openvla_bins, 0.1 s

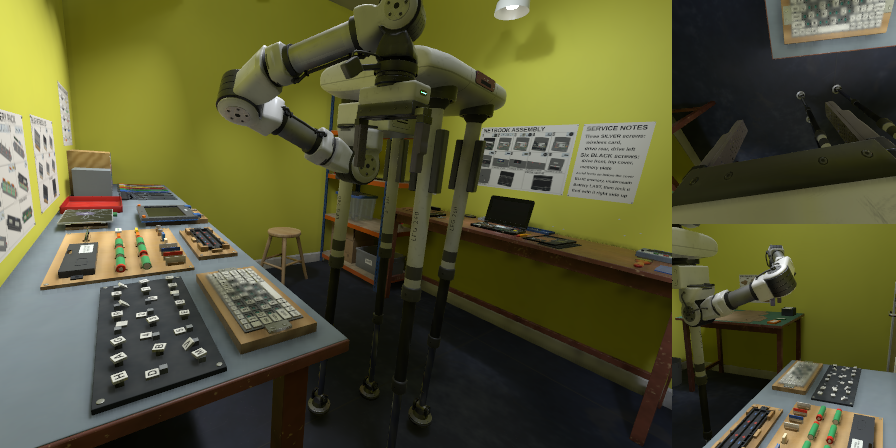R 84 -104 518, -8 98 21, -68 -20 70, 110. Base. Camera 284, 8 -98 -21

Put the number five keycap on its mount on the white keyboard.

128 128 128 128 128 128 255 130 139 125
